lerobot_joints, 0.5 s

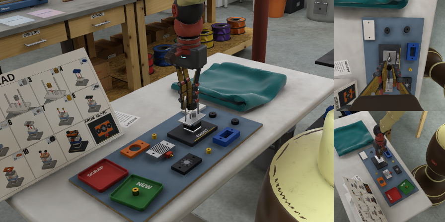R joints 29 27 33 85 1 35 63, 553 -289 121, 1 0 -100, -100 5 -1, 14. Torso joints 248. Camera 4 551 631, 53 -70 -47, -81 -58 -6
{"j1.pos": 29.2, "j2.pos": 27.0, "j3.pos": 33.0, "j4.pos": 84.5, "j5.pos": 0.6, "j6.pos": 34.7, "j7.pos": 63.2, "grip.pos": 10, "t1.pos": 248.0}

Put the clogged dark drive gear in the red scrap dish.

{"j1.pos": 27.2, "j2.pos": 21.6, "j3.pos": 30.9, "j4.pos": 86.8, "j5.pos": 0.3, "j6.pos": 40.1, "j7.pos": 69.2, "grip.pos": 7, "t1.pos": 248.0}
